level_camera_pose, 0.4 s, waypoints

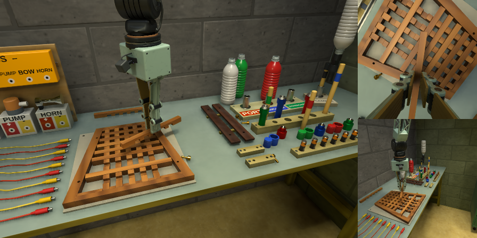R -88 340 564, 1 100 2, -66 -1 75, 15. Base. Camera 429, -1 50 87, 100 2 0
R478585391501600502434499575015 B500500500

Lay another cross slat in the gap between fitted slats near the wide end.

R466586373500600500461500592000
